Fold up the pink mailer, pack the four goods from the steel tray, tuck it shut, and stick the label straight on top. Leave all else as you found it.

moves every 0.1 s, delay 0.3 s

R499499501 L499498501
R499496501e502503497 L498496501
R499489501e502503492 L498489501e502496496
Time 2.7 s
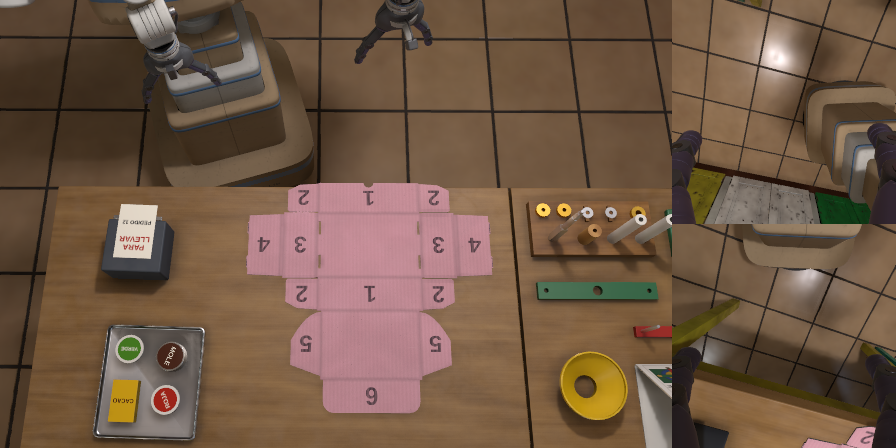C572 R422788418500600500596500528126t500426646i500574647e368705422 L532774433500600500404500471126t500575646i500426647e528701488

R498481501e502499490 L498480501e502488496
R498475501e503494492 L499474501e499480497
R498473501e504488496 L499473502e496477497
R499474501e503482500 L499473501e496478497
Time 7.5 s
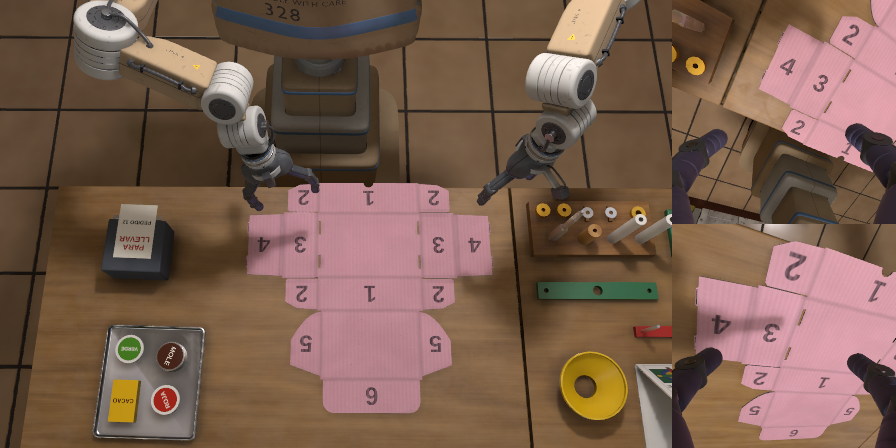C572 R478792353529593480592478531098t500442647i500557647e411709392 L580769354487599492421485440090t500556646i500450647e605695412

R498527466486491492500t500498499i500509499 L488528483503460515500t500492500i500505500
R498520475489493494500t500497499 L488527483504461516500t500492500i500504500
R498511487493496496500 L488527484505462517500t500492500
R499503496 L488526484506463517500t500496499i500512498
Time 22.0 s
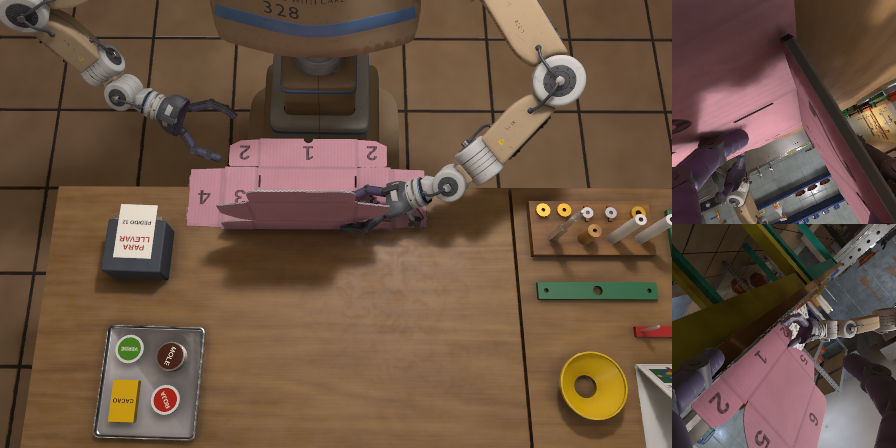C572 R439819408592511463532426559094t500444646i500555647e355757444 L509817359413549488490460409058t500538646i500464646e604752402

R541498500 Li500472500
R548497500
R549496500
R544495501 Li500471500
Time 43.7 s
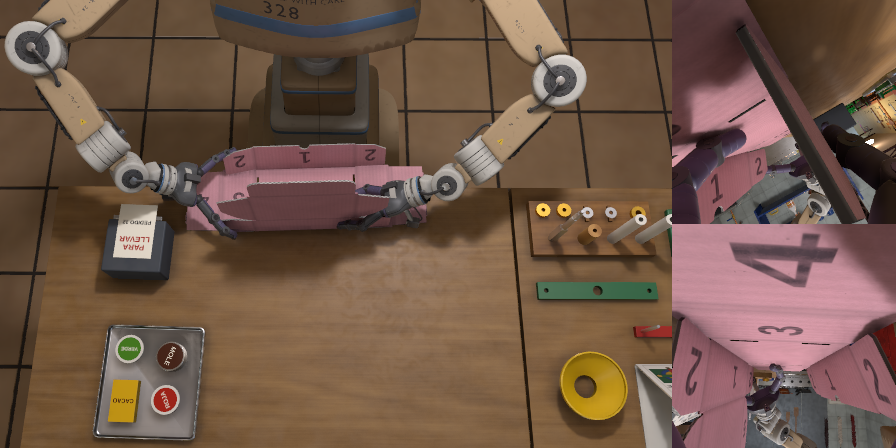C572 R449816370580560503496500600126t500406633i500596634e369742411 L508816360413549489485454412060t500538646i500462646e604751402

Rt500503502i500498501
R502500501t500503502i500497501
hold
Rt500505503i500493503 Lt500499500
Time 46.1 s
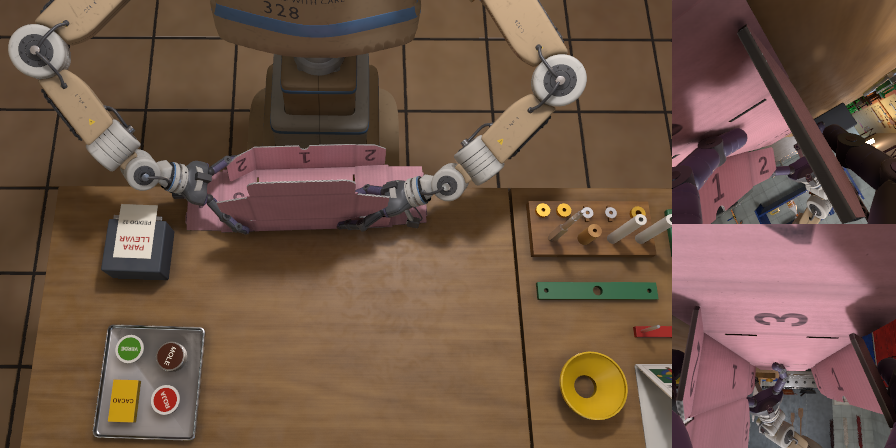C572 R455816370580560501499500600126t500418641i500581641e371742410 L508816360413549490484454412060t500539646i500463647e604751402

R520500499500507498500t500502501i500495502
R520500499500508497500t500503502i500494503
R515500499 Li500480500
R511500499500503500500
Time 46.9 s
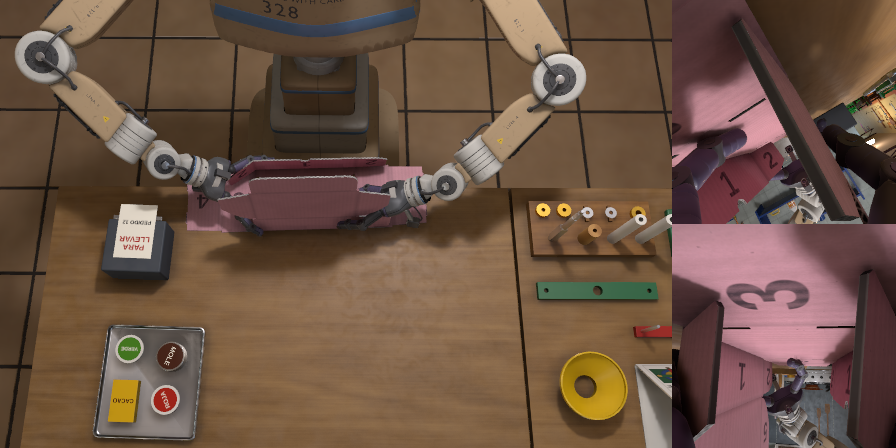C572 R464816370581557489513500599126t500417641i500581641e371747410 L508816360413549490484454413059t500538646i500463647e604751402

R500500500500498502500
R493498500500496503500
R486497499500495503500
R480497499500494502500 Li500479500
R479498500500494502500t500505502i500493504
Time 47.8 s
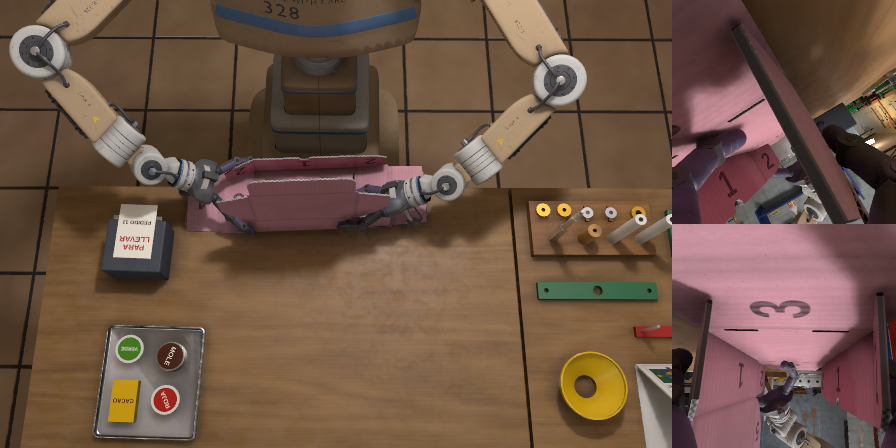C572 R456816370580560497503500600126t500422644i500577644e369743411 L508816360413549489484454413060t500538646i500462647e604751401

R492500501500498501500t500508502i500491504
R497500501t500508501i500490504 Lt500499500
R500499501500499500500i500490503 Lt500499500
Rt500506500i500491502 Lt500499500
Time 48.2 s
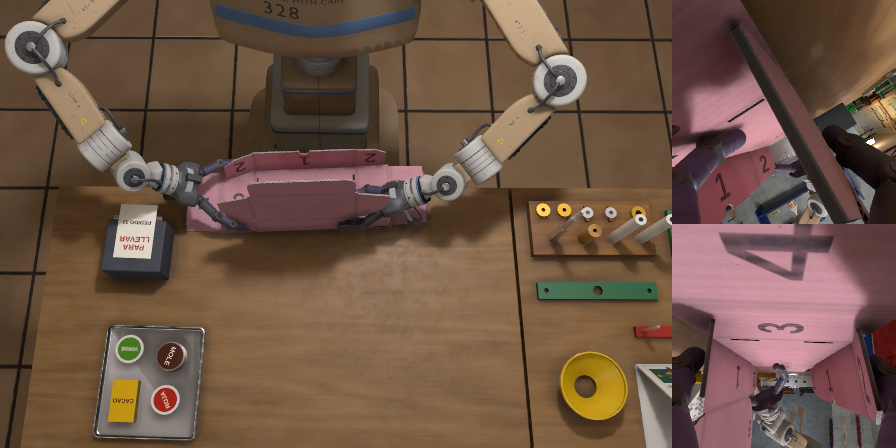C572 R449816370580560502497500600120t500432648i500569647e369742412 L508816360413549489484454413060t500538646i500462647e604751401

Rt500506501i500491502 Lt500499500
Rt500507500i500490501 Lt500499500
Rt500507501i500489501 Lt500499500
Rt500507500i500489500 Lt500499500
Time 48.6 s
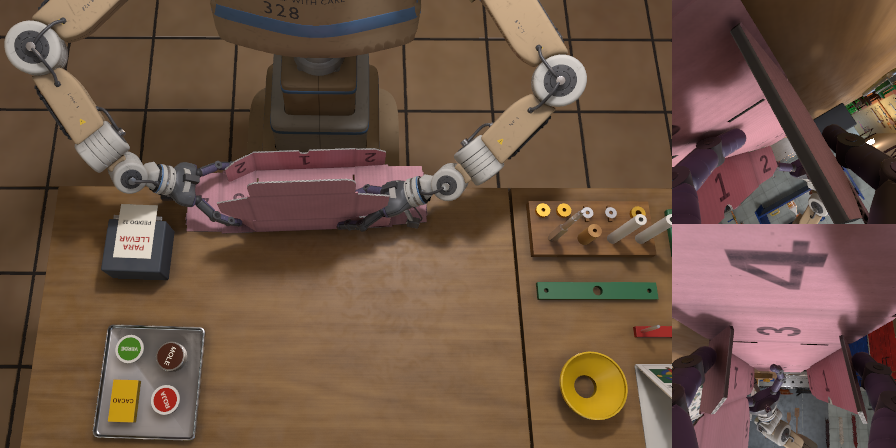C572 R448816370580560503496500600106t500439648i500562650e369742411 L508816360413549489484454413060t500538646i500462647e604751401

Rt500507500i500490500 Lt500499500
Rt500505499i500493499 Lt500499500
Rt500500499i500502498 Lt500499500
Rt500501499i500501498 Lt500500499
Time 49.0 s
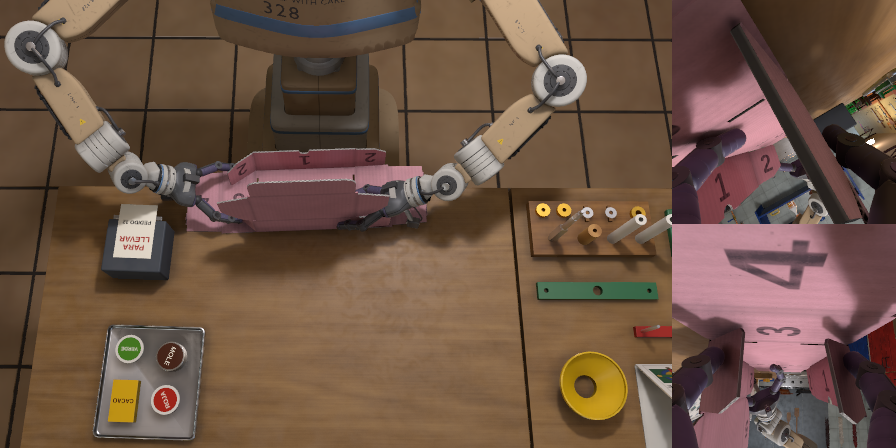C572 R448816370580560503496500600092t500446648i500554650e369742411 L508816360413549489484454413060t500539646i500462647e604751401

Rt500503499i500499498 Lt500500499
R502499500t500504499i500495499 Lt500499500
R504499500t500505500i500493500
R505499499t500505500i500492500
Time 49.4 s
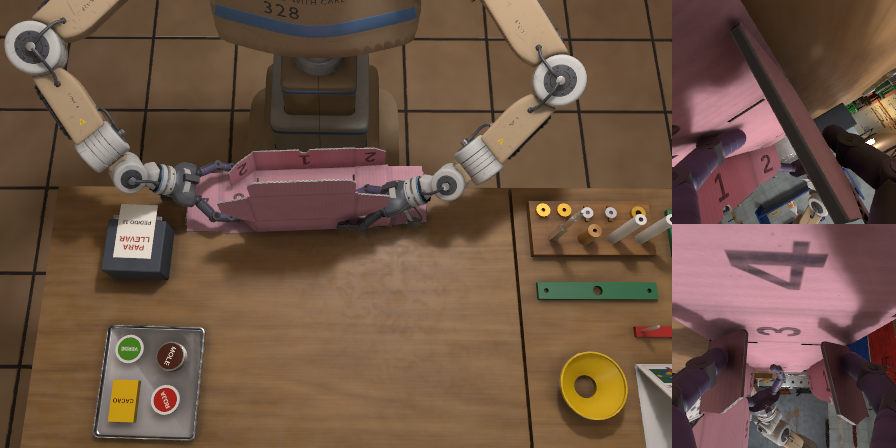C572 R448816370580560503496500600091t500447647i500555648e369742411 L508816360413549489484454413060t500539646i500462647e604751402

R506499499
R506499499t500503500i500493500
R505499500500499500500t500503500i500493500
R503499500t500503500i500493500
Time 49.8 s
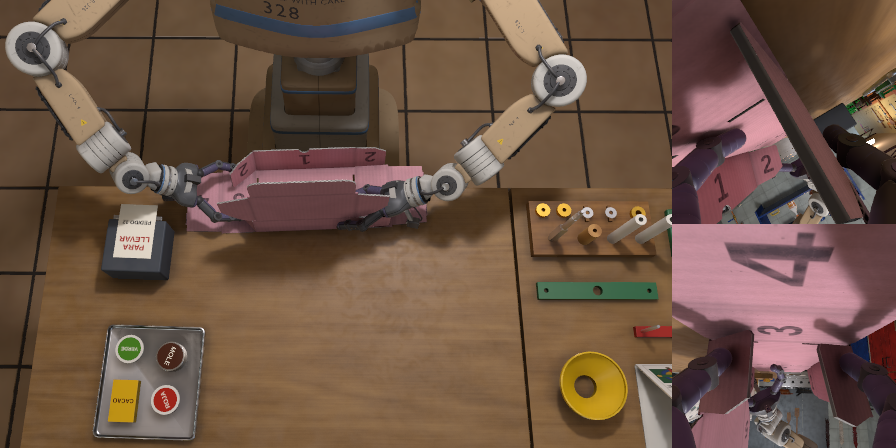C572 R449816370580560503496500600083t500452647i500551647e370742411 L508816360413549489484454413061t500539646i500462647e604751401

Rt500503500i500493500
Rt500504500i500493500
Ri500493499
Rt500505499i500493499 Li500480501
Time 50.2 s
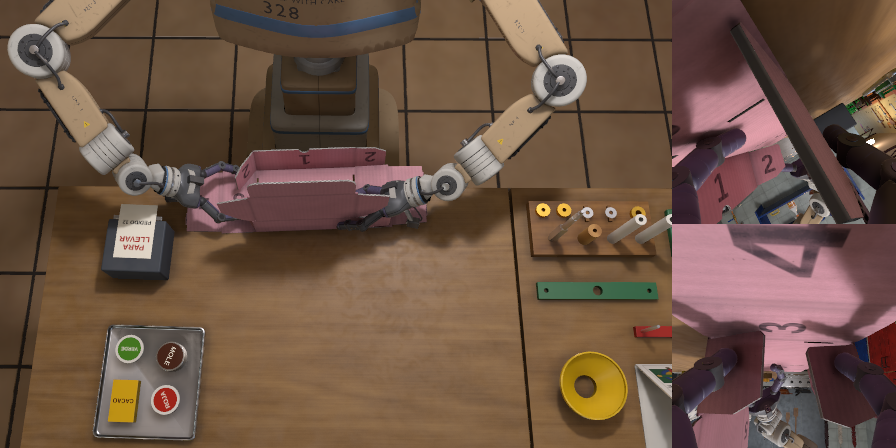C572 R450816369580560504495500600076t500455647i500548647e370742410 L508816360413549489484454413061t500539646i500462647e604751401

Rt500507499i500491499
Rt500509499i500490500
Rt500509499i500488499
Rt500508499i500487499
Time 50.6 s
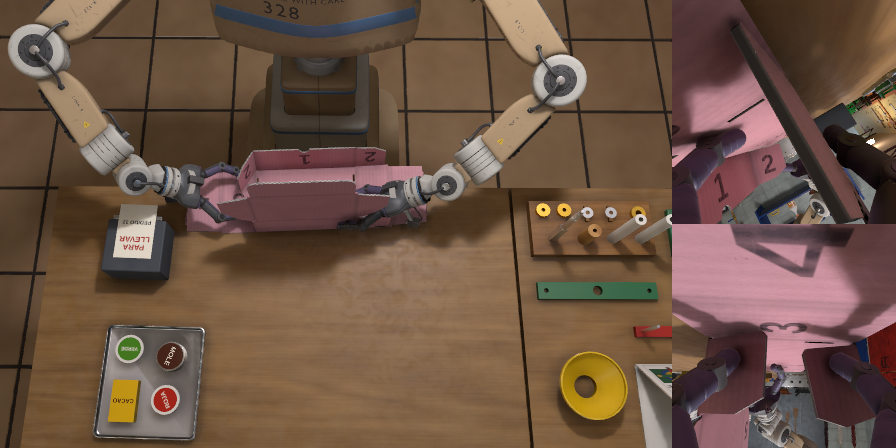C572 R451816369580560504495500600070t500457646i500544646e370742410 L508816360413549489484454413061t500539646i500462647e604751402

Rt500506499i500488498 Lt500498500
hold
Rt500500501i500499500
Rt500497501i500504501
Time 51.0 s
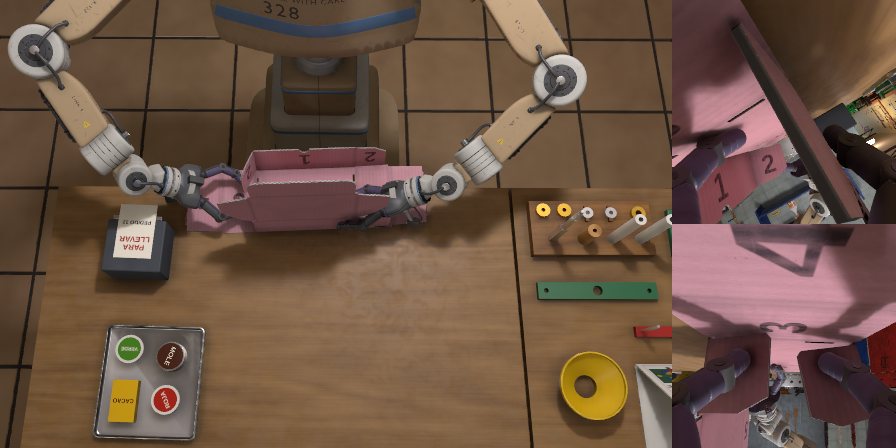C572 R451816369580560504495500600051t500466645i500533646e370742410 L508816360413549490484454413060t500539646i500462647e604751402

Rt500495501i500507502
Rt500495500i500507501
Rt500496500i500506501
hold
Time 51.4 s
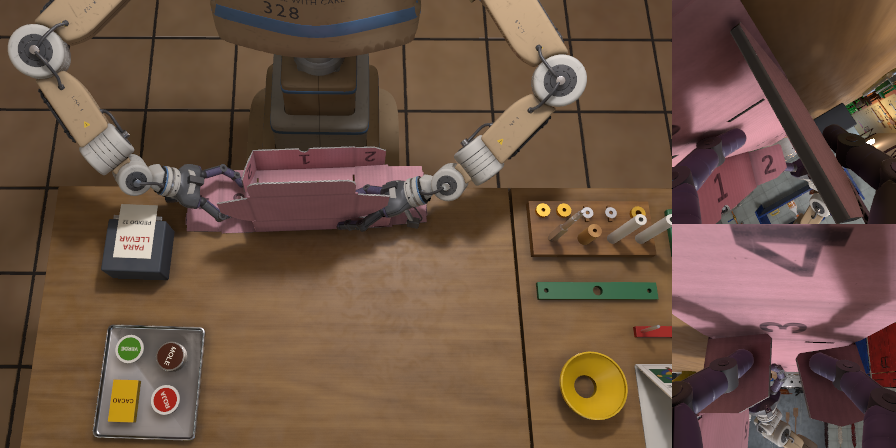C572 R450816369580560504495500600045t500467646i500529645e370742410 L508816360413549489484454413060t500539646i500462647e604751401

Rt500498500i500503500
hold
Ri500502500
Li500479500
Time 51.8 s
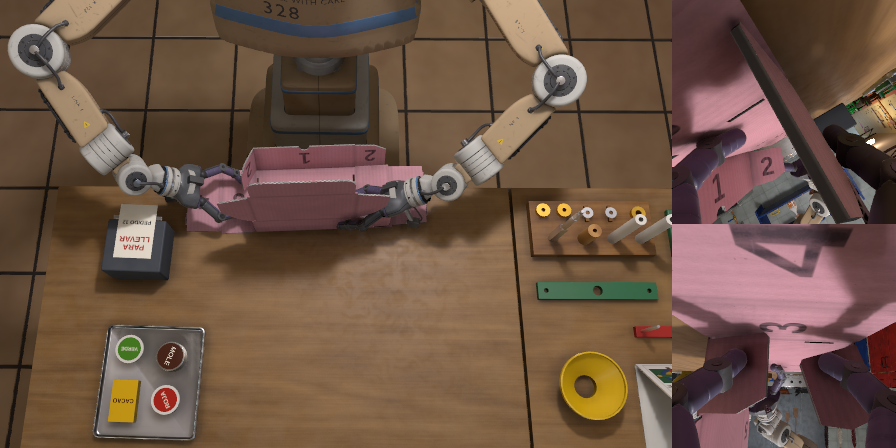C572 R450816369580560504495500600057t500462646i500536646e370742410 L508816360413549489484454413060t500539646i500462647e604751402

Rt500499500i500502500
R503499501
R506499501500501500500
R508499501500502500500
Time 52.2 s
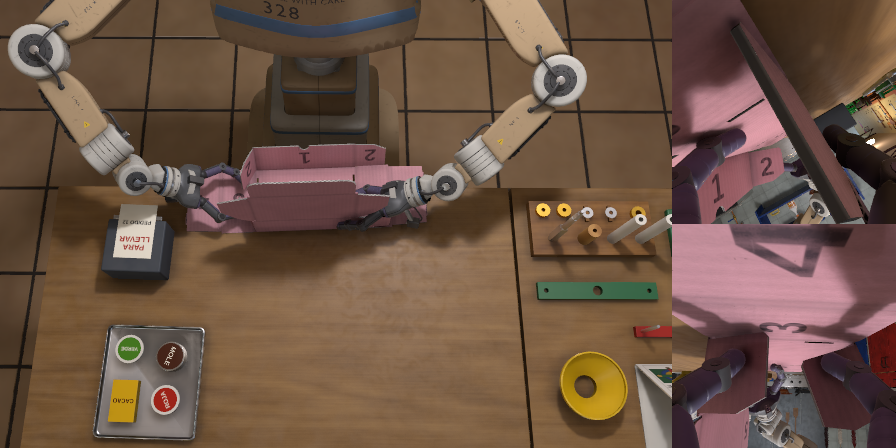C572 R450816369580560504495500600060t500461646i500538646e370742410 L508816360413549489484454413060t500539646i500462647e604751402

R510499501500502500500 Lt500498500
R511499502499503500500e502499497
R513499502499503500500e502500498 Li500480500
R515499501500504500500
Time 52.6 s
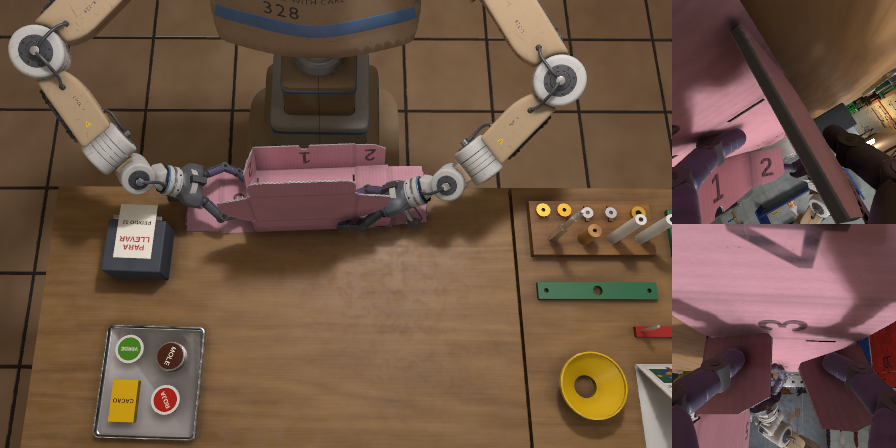C572 R452816369580560503497500600061t500461646i500539646e370742410 L508816360413549489484454413060t500539646i500462647e604751402

R518499500500505499500
R519500499500507498500
R520501499500508498500
R516500499500506498500
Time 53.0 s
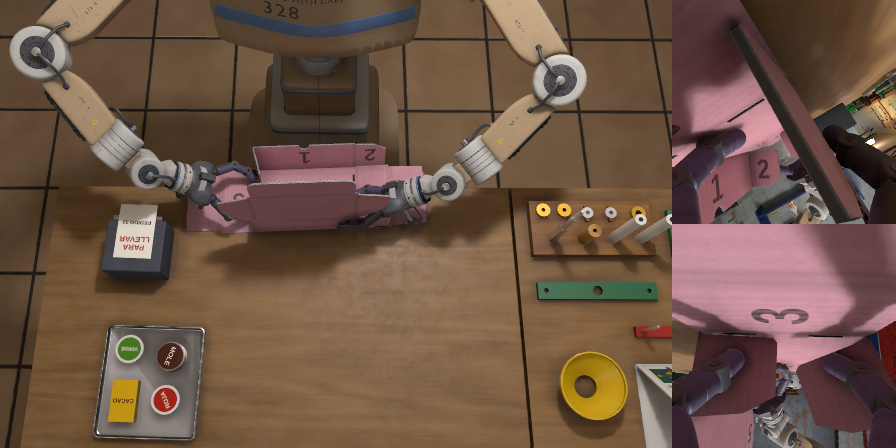C572 R458816370580560498502500600062t500461646i500539646e371743409 L508816360413549489484454413060t500539646i500462647e604751402

R509500500499504499500
R504500500499502499500
hold
hold
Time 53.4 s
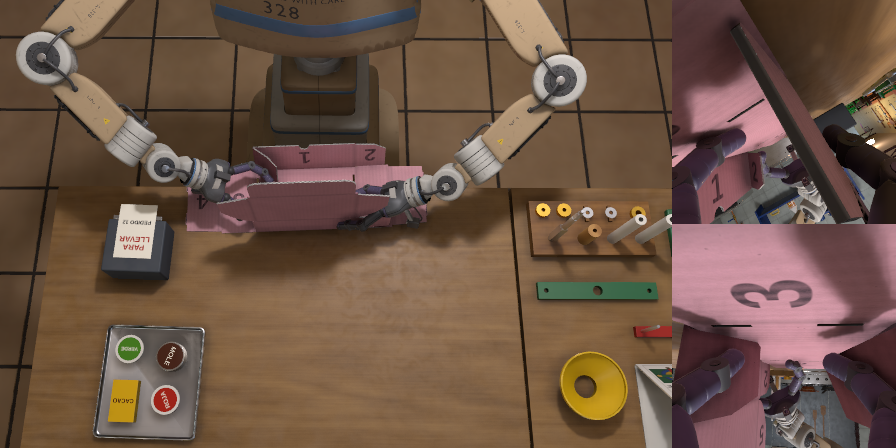C572 R465817369581558491512500599061t500461646i500539646e372747409 L508816360413549489484454413060t500539646i500462647e604751401

hold
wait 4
R492497502500497501500
R482493503500493502500t500498500i500502500
R474489503500490502500t500496500i500503500
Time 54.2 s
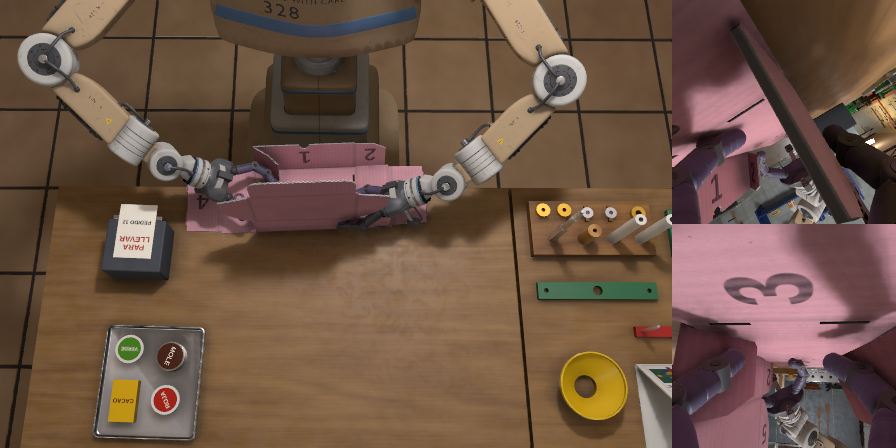C572 R465817369581557489513500599061t500461646i500539646e372747409 L508816360413549489484454413060t500539646i500462647e604751401

R470485501500489502500i500504500
R469484502502493501500t500497501
R470486504504500500500
R471488508509510496500
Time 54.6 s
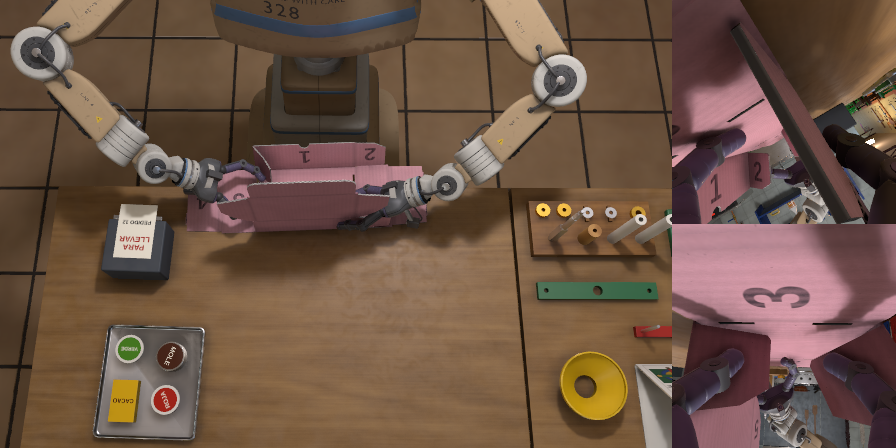C572 R459814370581559496504500600063t500459646i500540646e370743410 L508816360413549489484454413060t500539646i500462647e604751401

R472489512515519492500
R473491515521526488500
R475491517526530485500
R479493520528530482500
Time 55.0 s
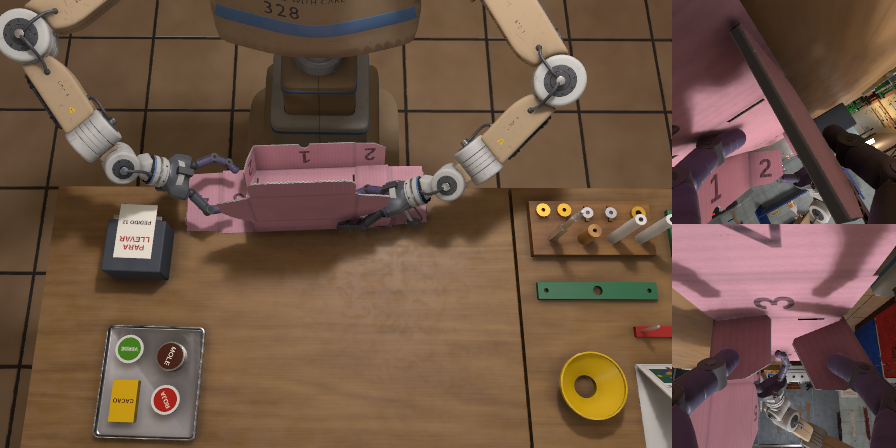C572 R445809372582557500505493600069t500456646i500542646e364739417 L508816360413549489484454413060t500539646i500462647e604751401

R484495521528529480500
R490498522528526478500
R495501524527524477500
R499509528527522475500
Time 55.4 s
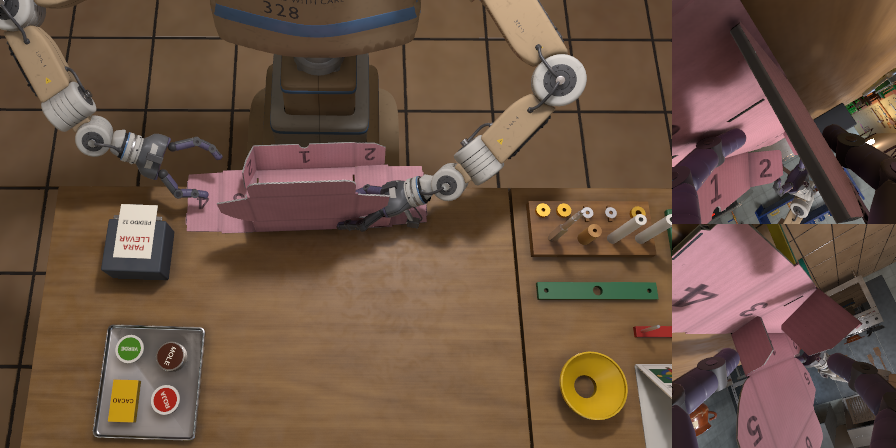C572 R434805379589541479541449576069t500456646i500542646e352742441 L508816360413549489484454413060t500539646i500462647e604751402

R501517532528522473500
R502525531524519474500e506528498
R503530527519515477500
R504535518512509484500
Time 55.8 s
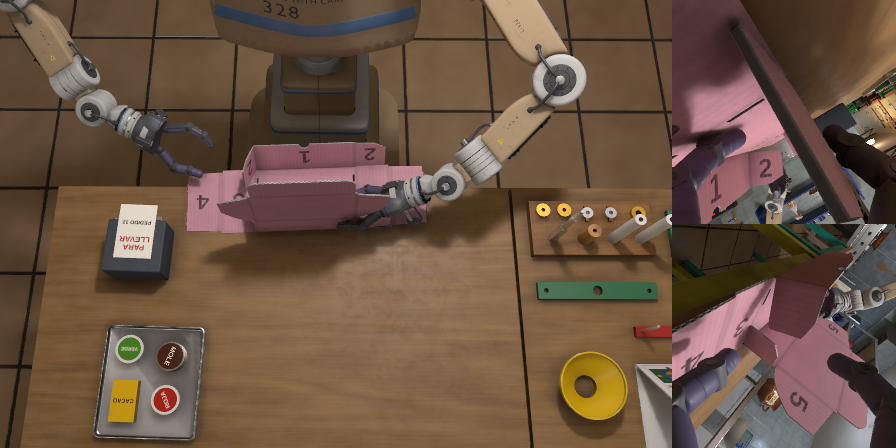C572 R431807390589522460535411530069t500456646i500542646e351746450 L508816360413549489484454413060t500539646i500462647e604751401

R506540508505505493500
R508548500501502498500
R509550493
R509539485
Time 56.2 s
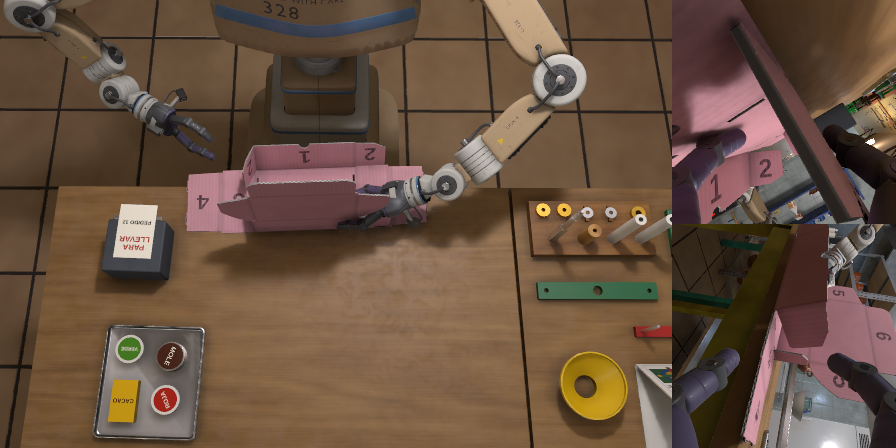C572 R432821399585509447511401501069t500456646i500542646e358763447 L508816360413549489484454413060t500539646i500462647e604751401

R508525479
R504512484501501501500
R501504494
hold
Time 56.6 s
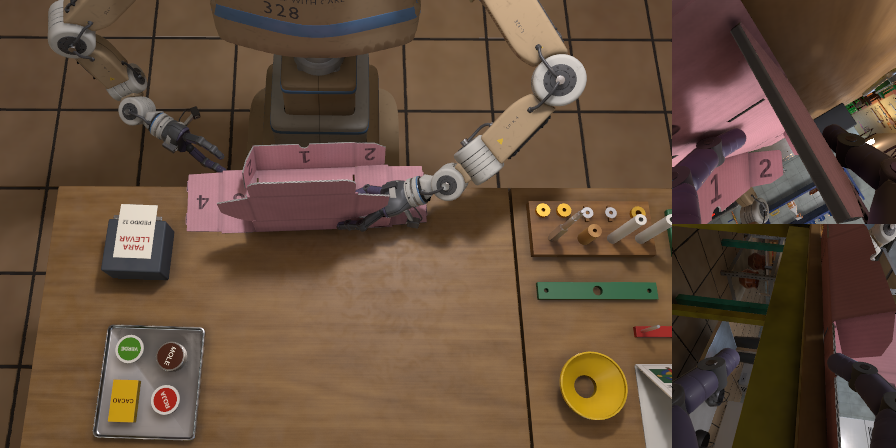C572 R435840395584508447510400501069t500456646i500542646e370780445 L508816360413549489485454413060t500539646i500462647e604751401

hold
R504498492501500499500
R508498484
R510497480502500498500
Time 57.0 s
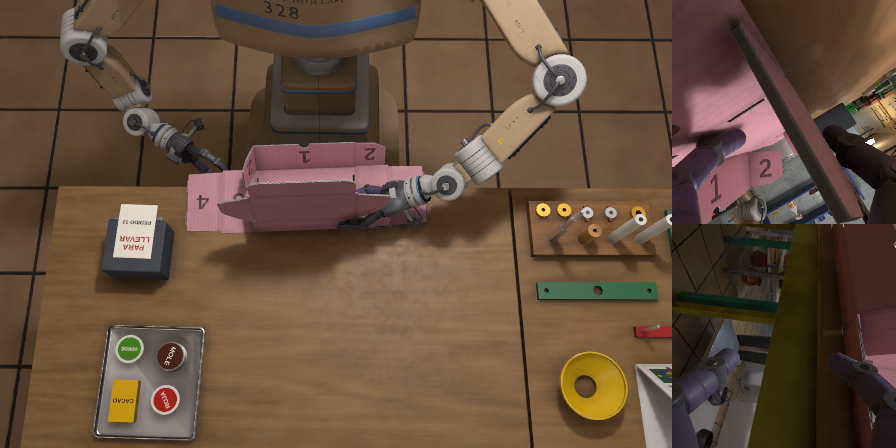C572 R436842392584509446510401500069t500456646i500542646e371781445 L508816360413549489485454413060t500539646i500462647e604751401

R509495480504500498500
R505490488505500498500e496491488
R500484496507500499500e487481491
R498478500511500500500e477469493
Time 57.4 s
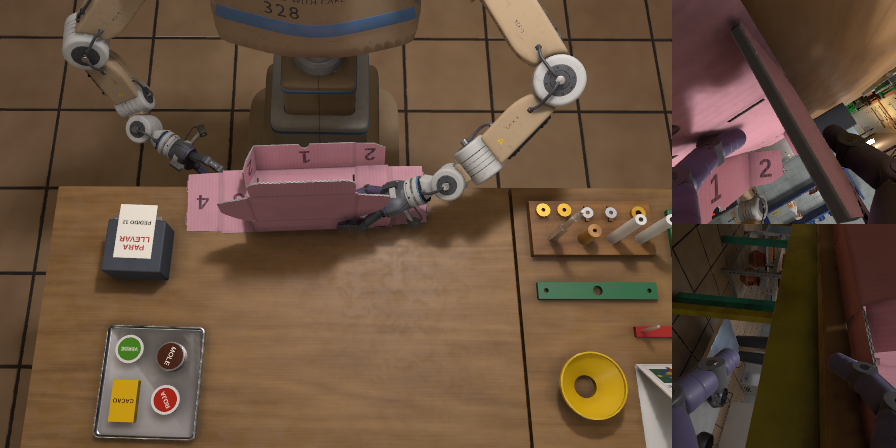C572 R439841386584508447508400498069t500456646i500542646e372782441 L508816360413549489485454413060t500539646i500462647e604751401

R500474502515500501500i500501501e474461494
R503473500518499500500 Lt500497499i500481500
R507472497520498498500
R510474494521497498500i500504500 Lt500497500i500490501
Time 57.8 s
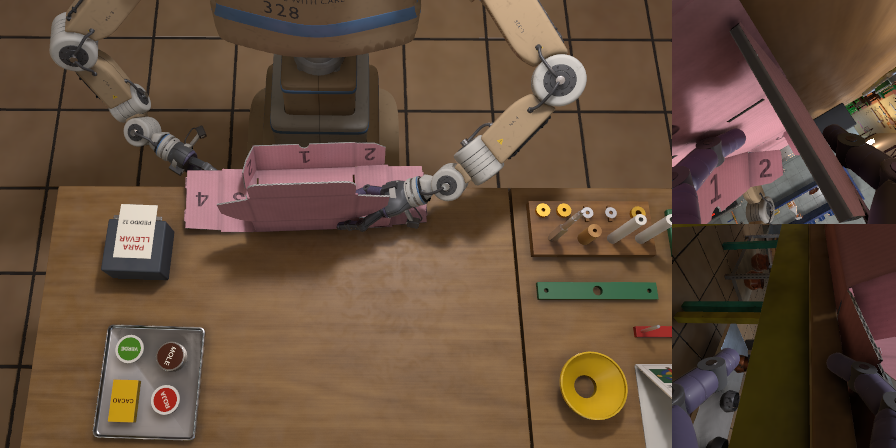C572 R439834384584514448507402484068t500456646i500541646e364770438 L508816360413549489485454413061t500539646i500462647e604751401

R512476491521497499500i500505500 Lt500495500i500504500
R513478489521498498500 Lt500492499i500510499
R514479490523498496500i500505500 Lt500493499i500508499
R513481499528499492500 Lt500495500i500501501
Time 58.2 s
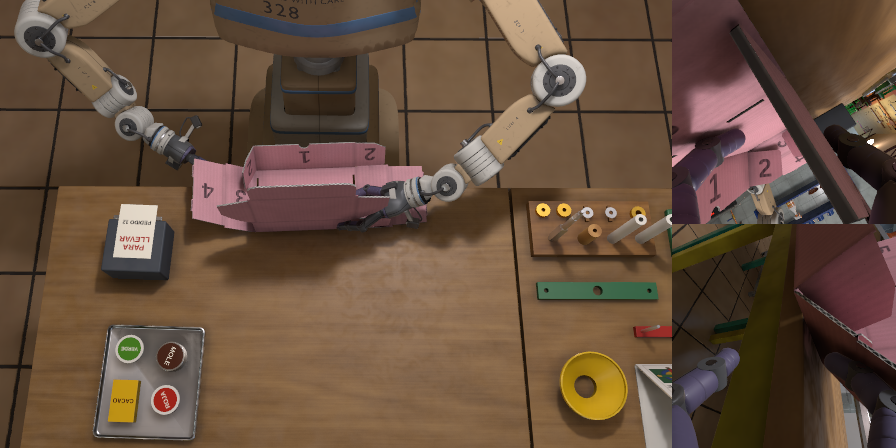C572 R442825382585526455506409459067t500456646i500540647e359759436 L508816360413549490485454413061t500540646i500462646e604751401

R512481508533500489500i500505499 L503509501t500497500i500494502
R513483514530502488500i500505499 L503511501t500498500i500492502
R514487515521505490500 L503512500497500499500t500498500i500491502
R518489514508513491500i500502500e498506508 Lt500499500i500490502
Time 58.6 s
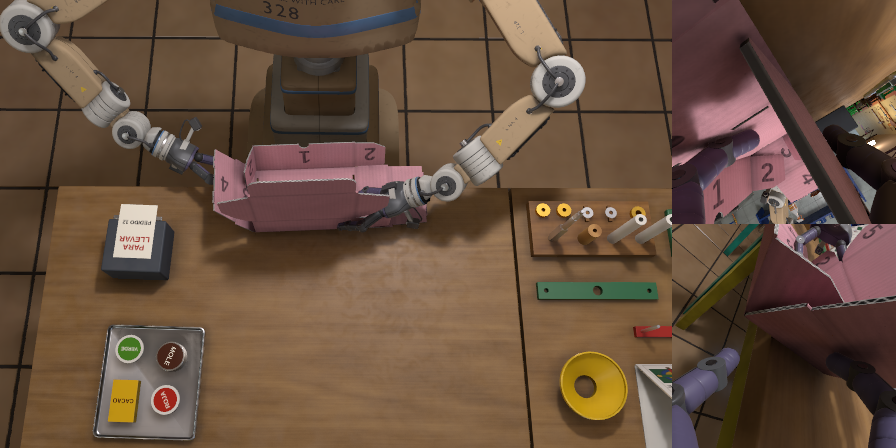C572 R447816380589534470499434425069t500456646i500542647e357751433 L508817360414550489484453413049t500539646i500473644e604751402

R519491510497520494500 L503513500
R513490500492515499500i500498501
R508490491489504503500i500497501 Li500489503
R507488489482492507500i500497501 Lt500498500
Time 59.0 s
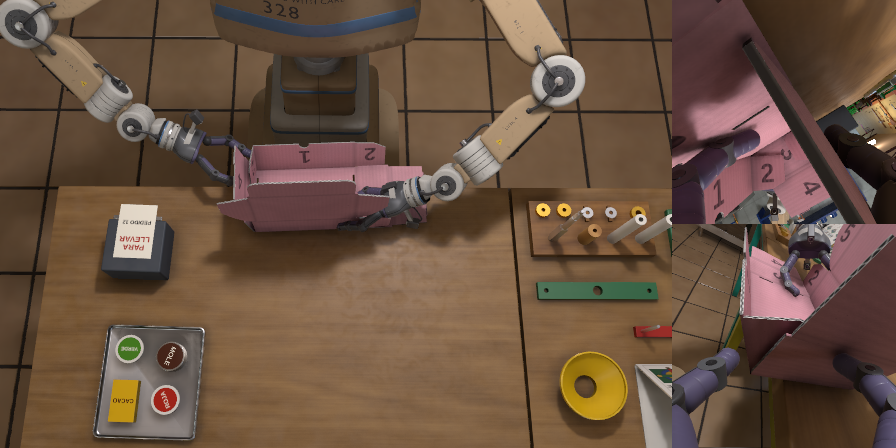C572 R454811386589528465480456413074t500456646i500547646e357754436 L508817360414550489484453413050t500540646i500474644e604752401

R508487492477484510500t500505499i500494500
R510490495484481512500t500507499i500492499 Li500488503
R512495496495483514500
R512498495504484518500t500508500i500491500
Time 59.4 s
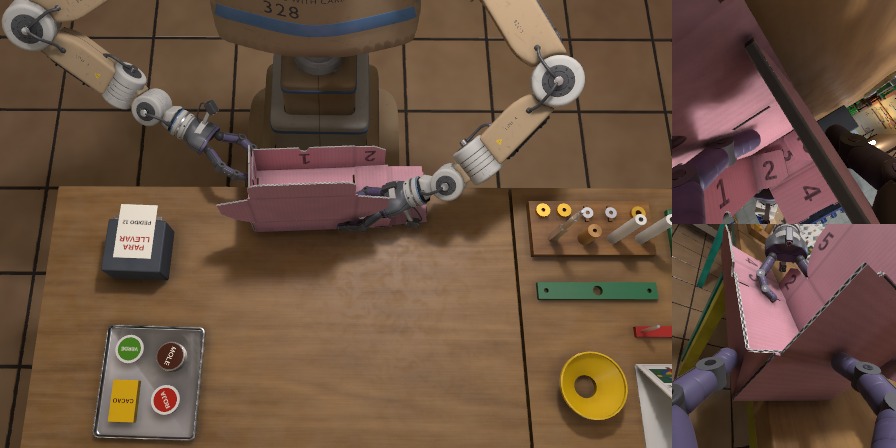C572 R457807384587525457478441422074t500455646i500545647e357754435 L508817360414550489484453413050t500541646i500474644e603752401

R512500495510485521500e514477464
R511502494514488521500t500507500e520476459 Lt500498500
R510504494515491521500t500508499i500493500e526475457
R506504497514492522500i500496500
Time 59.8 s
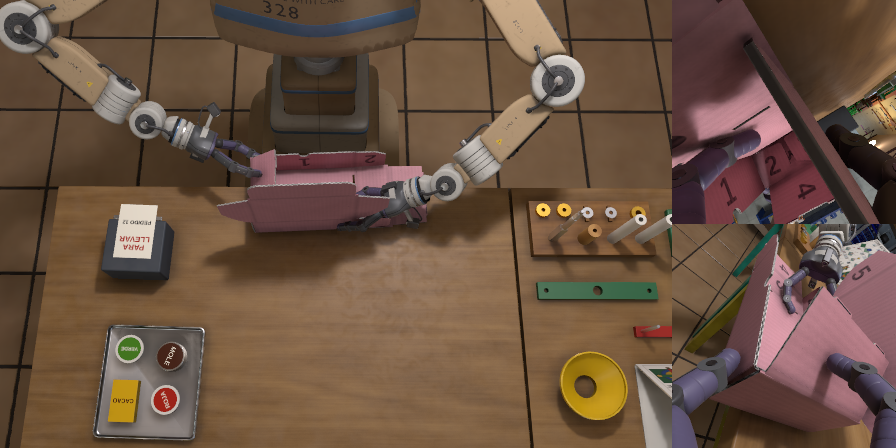C572 R461805382588543480515434427065t500458646i500540646e361746423 L508817360414550489484453413050t500541646i500474644e603752401

R502502500510492522500t500504500i500498500
R498499503501488522500t500502500i500500501
R494498506492482522500t500500501i500501500
R493498505489480519500t500502500i500498500
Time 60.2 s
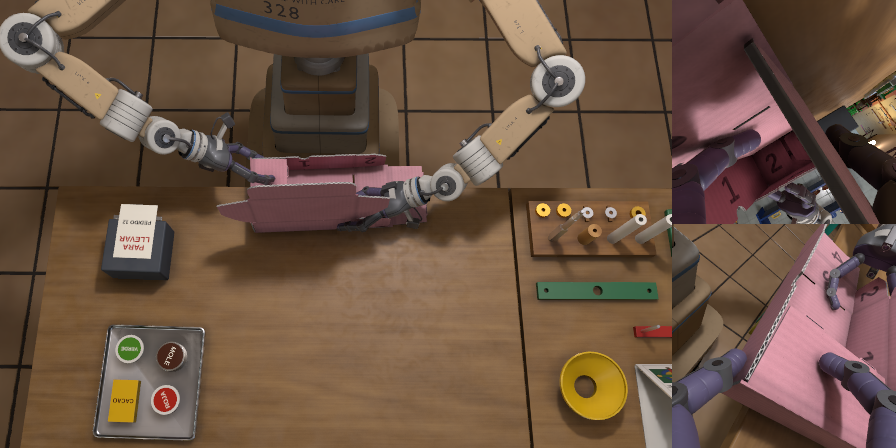C572 R464807381573569503543458420055t500464646i500536646e372736407 L508817360414550489484453413050t500541646i500474644e604752401

R494498500488481516500
R497499491490487511500i500497500
R500499484492495506500t500502500
R502500483496502502500
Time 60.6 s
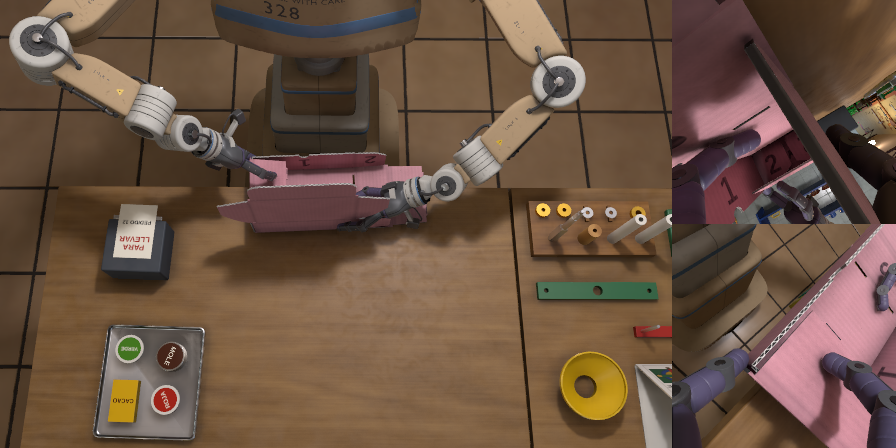C572 R461807383548587509572466439057t500464646i500538647e382725399 L508817360414550489484453413051t500541646i500474644e604752401

R503500484499507499500t500501500i500499500
R503500486501510498500
R503500489502510498500
R502500494501506498500
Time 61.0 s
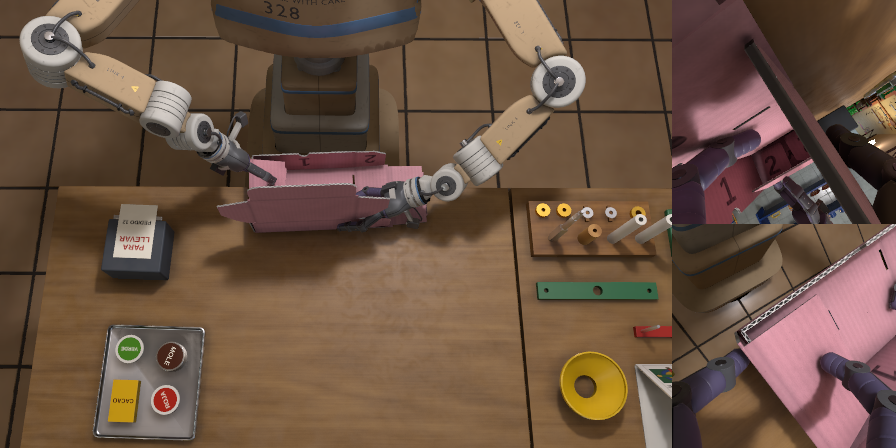C572 R461807377541591503577467446056t500464646i500537647e386724397 L508817360414550489484453413051t500541646i500474644e604752401

R502500497
hold
hold
R502500499498497503500t500507499i500496499e509493496
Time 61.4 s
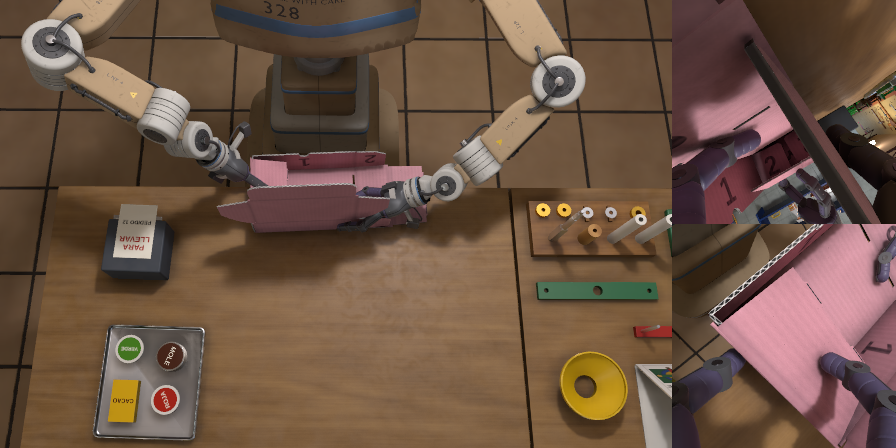C572 R461807373544590500570466437059t500461646i500537647e386725397 L508817360414550489484453413051t500541646i500474644e604752401

R503501497496493507500t500510499i500491499 Le498506501
R504503496495490510500
R503505496494488511500
R503506497491486512500e527487491
